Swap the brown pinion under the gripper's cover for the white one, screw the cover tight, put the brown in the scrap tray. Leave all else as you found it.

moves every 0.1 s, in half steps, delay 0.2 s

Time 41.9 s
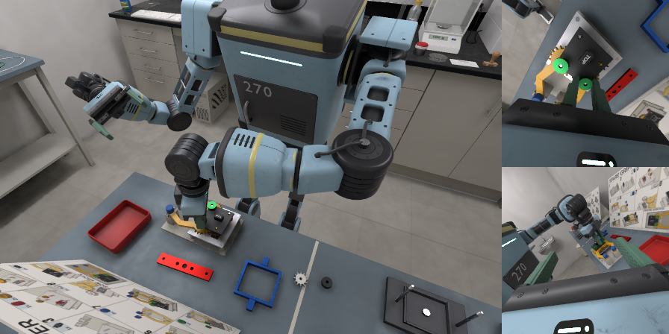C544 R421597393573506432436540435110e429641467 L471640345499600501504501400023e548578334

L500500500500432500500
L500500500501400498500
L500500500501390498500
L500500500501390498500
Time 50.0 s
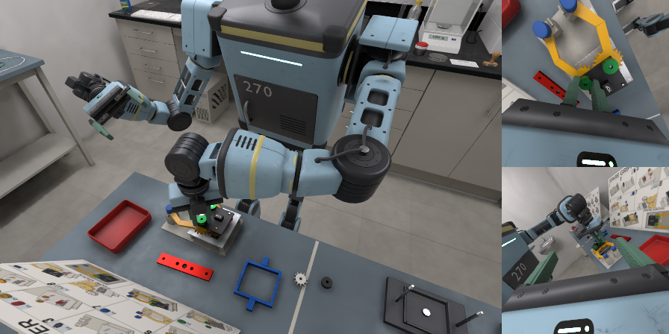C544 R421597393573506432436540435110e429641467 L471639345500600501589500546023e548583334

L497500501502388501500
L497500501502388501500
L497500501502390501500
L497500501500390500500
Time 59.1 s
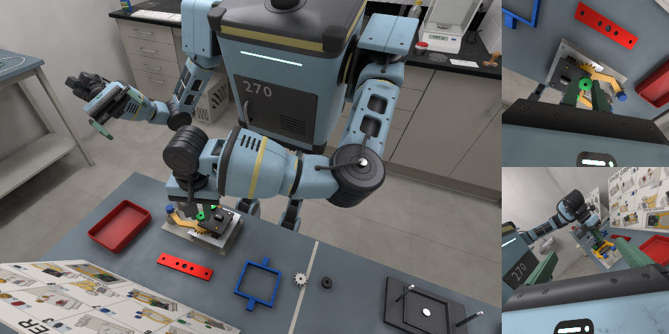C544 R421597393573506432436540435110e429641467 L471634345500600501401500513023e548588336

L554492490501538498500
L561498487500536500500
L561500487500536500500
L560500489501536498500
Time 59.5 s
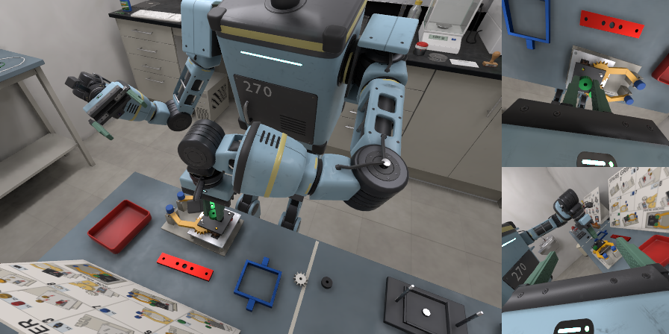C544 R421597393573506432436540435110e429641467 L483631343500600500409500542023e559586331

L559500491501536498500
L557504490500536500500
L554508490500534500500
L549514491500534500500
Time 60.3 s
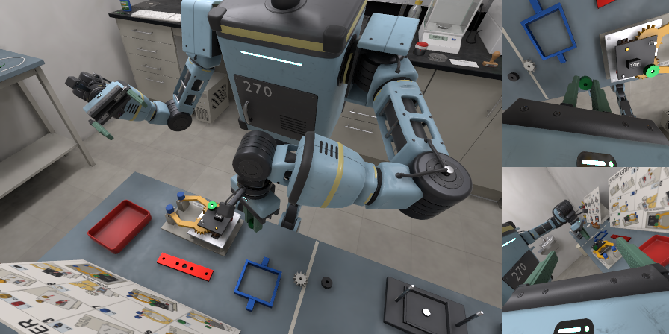C544 R421597393573506432436540435110e429641467 L504635339500600500442500581023e579586328

L504556498498534499500
L501556498500532500500
L500552500500528500500
L501538498500518500500
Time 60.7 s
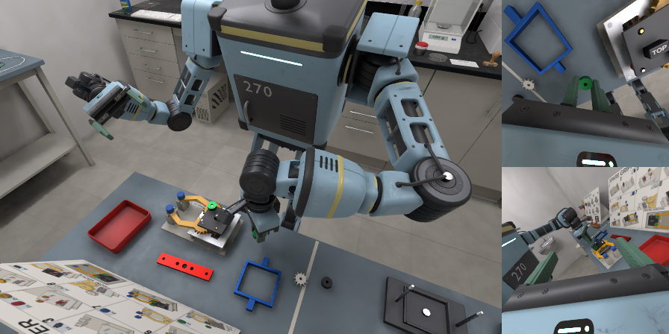C544 R421597393573506432436540435110e429641467 L506646339501600500465501594023e583590329

L500524500
L500512500
L500508500
hold
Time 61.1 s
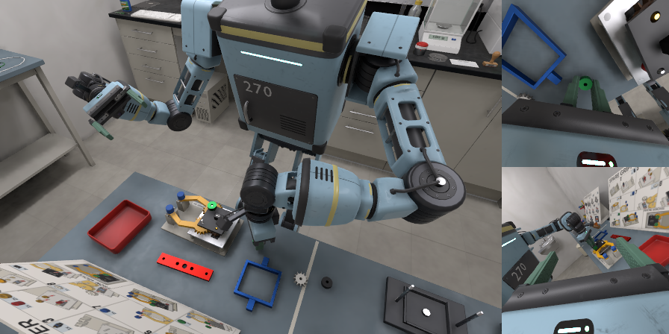C544 R421597393573506432436540435110e429641467 L506654339501600500476500597023e583594330

hold
L500498500
L500498500500500500511
L500498500
hold
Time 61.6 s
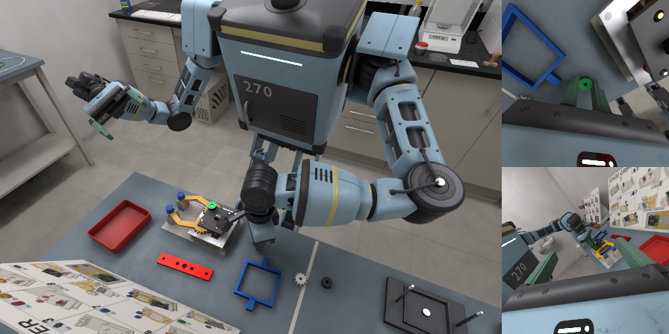C544 R421597393573506432436540435110e429641467 L506654339501600500476500597023e583594330

hold
L500496500500502500500
L500484500500516500500
L500470500500530500500
L500458500500536500500
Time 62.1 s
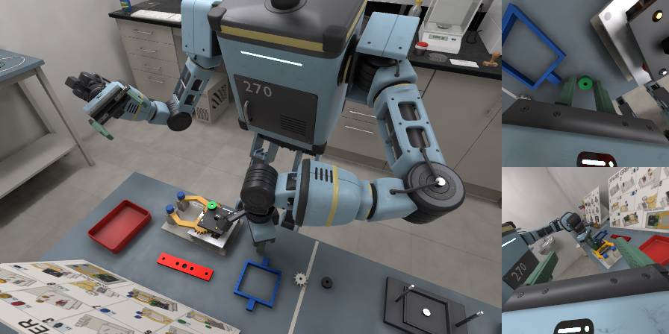C544 R421597393573506432436540435110e429641467 L506653339501600500478500598034e583593330

L499452502500538500500
L496450502500538500500
L492452504500536500500
L487458508500538500500
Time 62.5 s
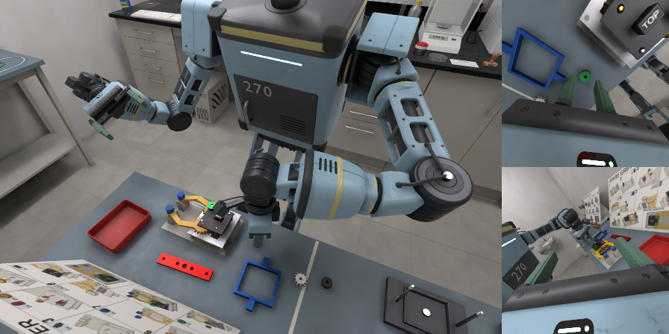C544 R421597393573506432436540435110e429641467 L506644339500600500505500600034e583588329

L483466511500538500500
L480472513501536498500
L474476514501536498500
L469482518500538500500
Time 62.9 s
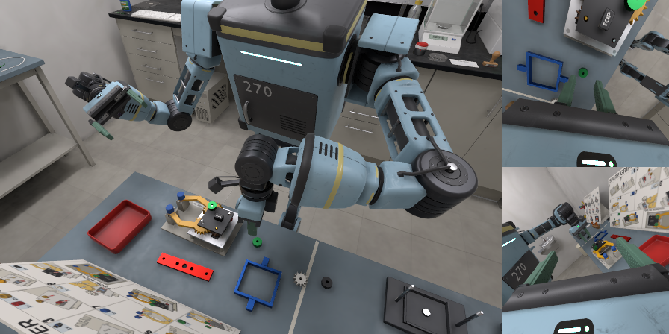C544 R421597393573506432436540435110e429641467 L503635341500600500533500594034e578583328

L464488522500538500503
L460494524500538500500
L457500525500536500500
L454502527500536500500
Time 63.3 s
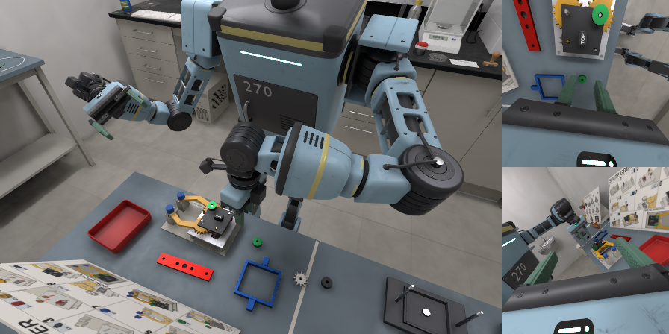C544 R421597393573506432436540435110e429641467 L496632345501600500559500581037e570582328

L452504529500538500500
L452504529500538500500
L454502527500536500500
L457502525500532500500
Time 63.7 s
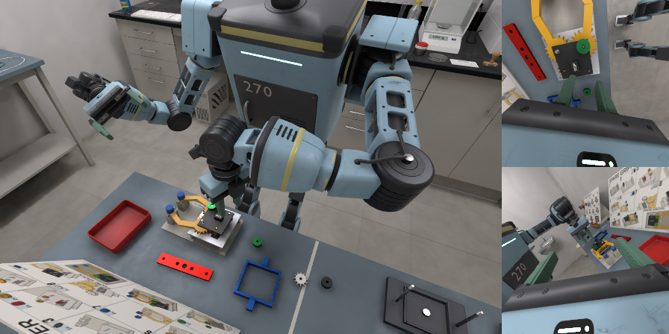C544 R421597393573506432436540435110e429641467 L486632351501600500579499561037e558582330

L464502522499528502500
L476502515499520502500
L485502509502512501500
L493500503502506501500
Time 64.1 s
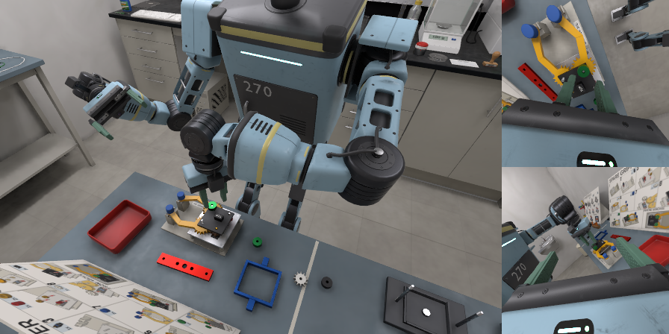C544 R421597393573506432436540435110e429641467 L477633356501600499591500541037e550581333

L499500502
hold
hold
hold
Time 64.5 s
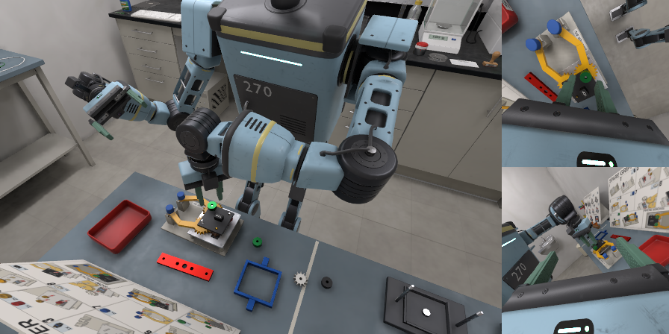C544 R421597393573506432436540435110e429641467 L476633357500600500593500537037e550581333

L501514498500500500496
L501528498
L501532498
L500526500
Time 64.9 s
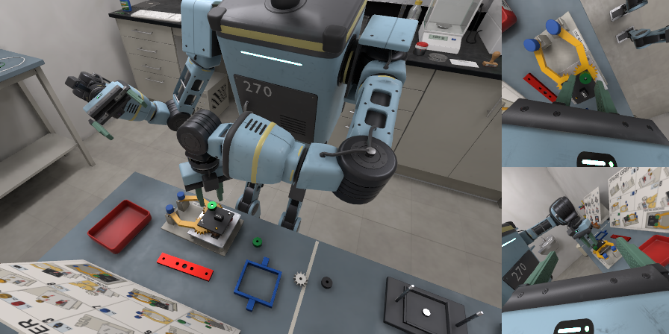C544 R421597393573506432436540435110e429641467 L476636357500600500593500537033e550583333

L502520501
L500512500
hold
hold
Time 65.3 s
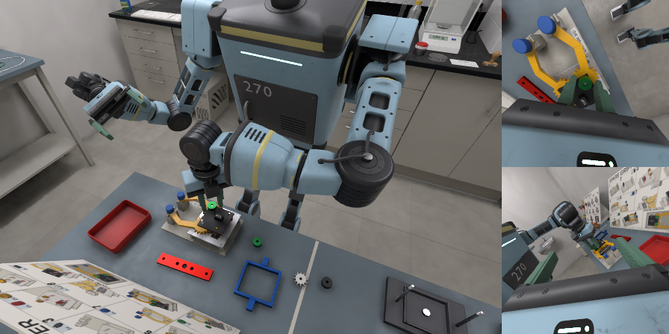C544 R421597393573506432436540435110e429641467 L476640357500600500593500537033e550585334

L500500500500500500467
hold
hold
hold
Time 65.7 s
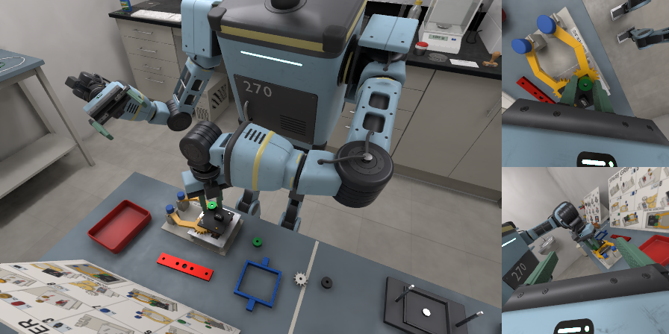C544 R421597393573506432436540435110e429641467 L476640357500600500593500537023e550585334

L500500500500492500500
L500500500500454500500
L500500500500412500500
L500500500500392500500
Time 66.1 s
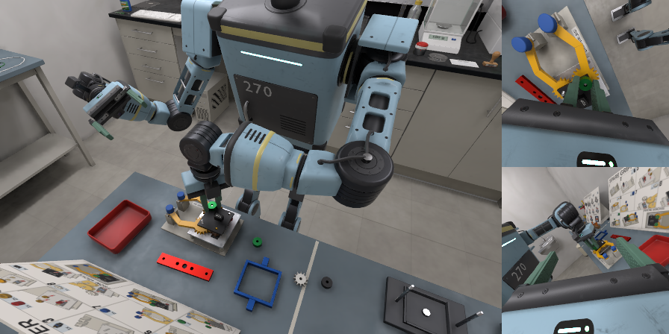C544 R421597393573506432436540435110e429641467 L476640357500600500586500550022e550586334

L500500500500390500500
L500500500500390500500
L500500500500390500500
L500500500500390500500
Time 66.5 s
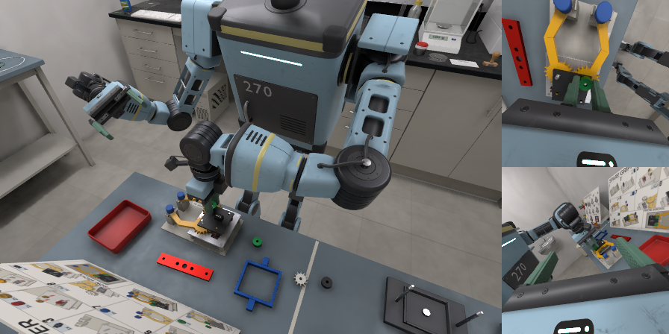C544 R421597393573506432436540435110e429641467 L476640357500600500522500598022e550589335

L500500500500390500500
L500500500500390500500
L500500500500390500500
L500500500500390500500
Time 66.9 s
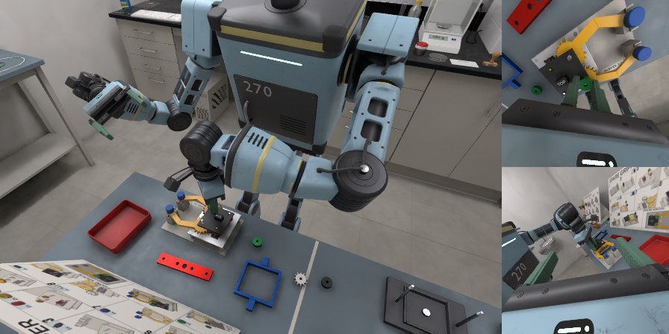C544 R421597393573506432436540435110e429641467 L476640357500600500442500582022e550593336

L501500498500390500500
L501500498500388500500
L501500498500390500500
L501500498500390500500
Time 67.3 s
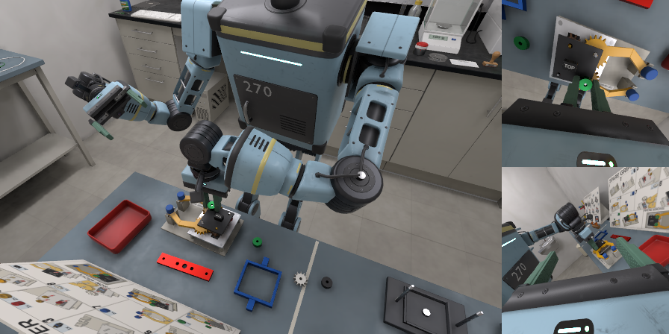C544 R421597393573506432436540435110e429641467 L476640357500600500401500512022e550597338

L501500498500390500500
L501500498500390500500
L501500498498398499510
L501500498498436499506
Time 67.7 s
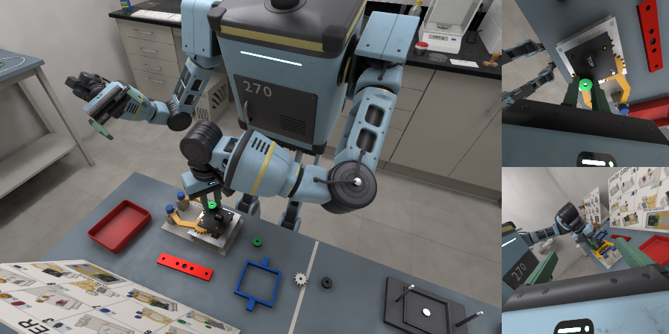C544 R421597393573506432436540435110e429641467 L476640357500600500424500435022e550603340

hold
hold
L499500502500508500500
L499500502500546500500e505468482
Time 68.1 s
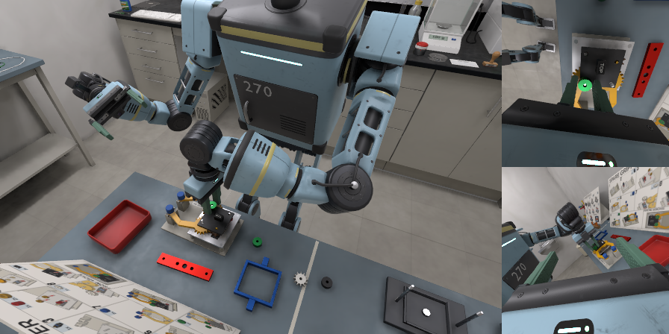C544 R421597393573506432436540435110e429641467 L476640357501600499446500416028e549604341

L500500500500588500500e507448471
L501500498500606500500e506440473
L500500500503610499500
L500498500503610499500
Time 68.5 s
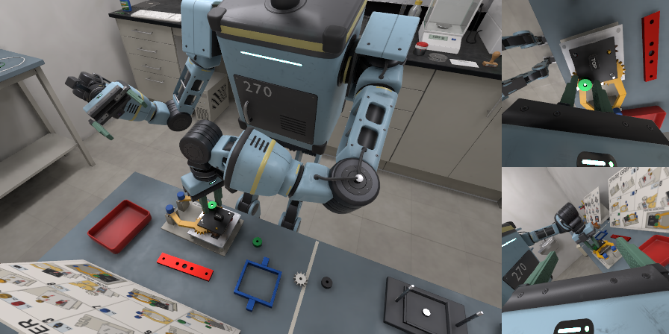C544 R421597393573506432436540435110e429641467 L476640357501600499410500457028e550595337

L502500501501612498500
L500498500500610500500
L500500500500610500500
L500500500500610500500
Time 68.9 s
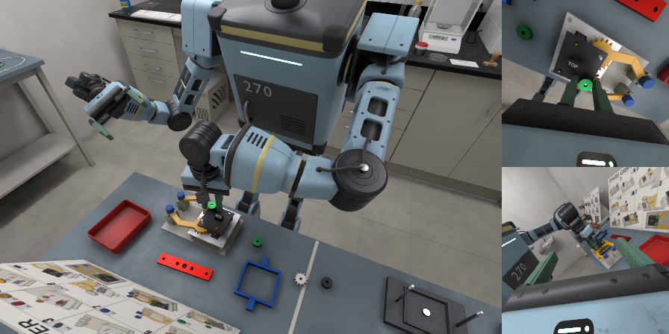C544 R421597393573506432436540435110e429641467 L476640357501600500404501528028e550591336

L500500500500610500500
L498498499502610501500
L500500500500610500500
L500500500500610500500
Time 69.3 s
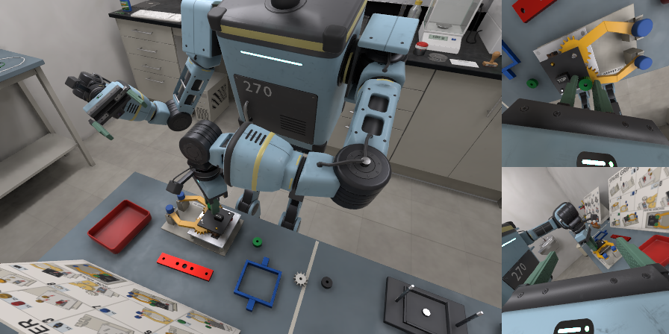C544 R421597393573506432436540435110e429641467 L476640357501600500456501590028e550587334

L500500500501612498500
L500500500500610500500
L500500500500610500500
L500500500500610500500
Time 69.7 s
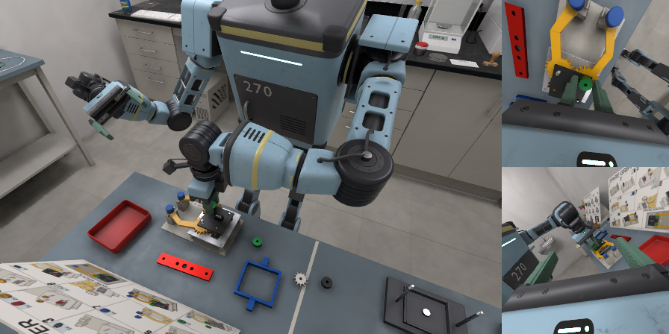C544 R421597393573506432436540435110e429641467 L476640357501600499547500588028e550583334

L500498500500610500500
L500500500501610498500
L500500500501610498500
L500500500500612500500
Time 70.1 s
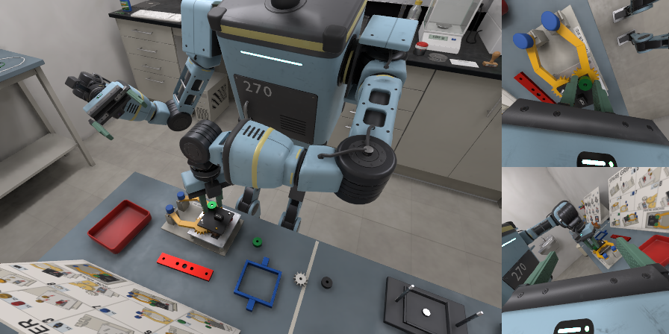C544 R421597393573506432436540435110e429641467 L476640357501600499597499525028e550581333

L500500500500610500500
L500500500500610500500
L500500500500612500500
L500500500501612498500
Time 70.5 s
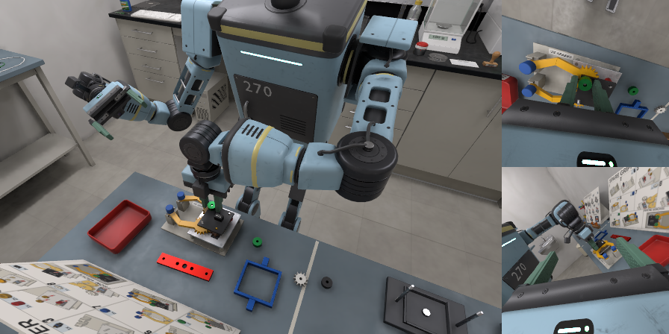C544 R421597393573506432436540435110e429641467 L476640357500600500584499445028e550579333

L500500500501610498500
L500500500500610500500
L500500500500602500500
L500498500500564500500
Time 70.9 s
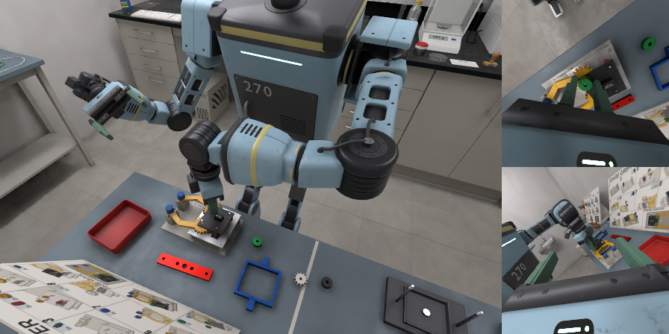C544 R421597393573506432436540435110e429641467 L476640357501600500525500403028e549578333

hold
hold
L500500500500500500500
hold
